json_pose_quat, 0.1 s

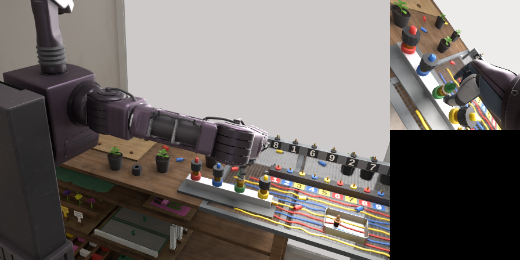R 455 -371 125, 0 0 -100, 87 50 0, 29, tips 13 10 104, 12 68 105, 6 36 62, -8 34 55, -18 33 50. Base. Camera -481 -747 773, 76 46 -45, 54 -84 5
{"arm": {"position": [0.455, -0.371, 0.125], "rotation": [0.000, 0.502, 0.865, -0.001], "gripper": 0.029, "thumb": [0.013, 0.010, 0.104], "index": [0.012, 0.068, 0.105], "middle": [0.006, 0.036, 0.062], "ring": [-0.008, 0.034, 0.055], "little": [-0.018, 0.033, 0.050]}, "base": [0.000, 0.000, 0.000]}

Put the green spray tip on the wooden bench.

{"arm": {"position": [0.455, -0.372, 0.125], "gripper": 0.022, "thumb": [0.012, 0.015, 0.104], "index": [0.012, 0.063, 0.105], "little": [-0.017, 0.033, 0.050]}}
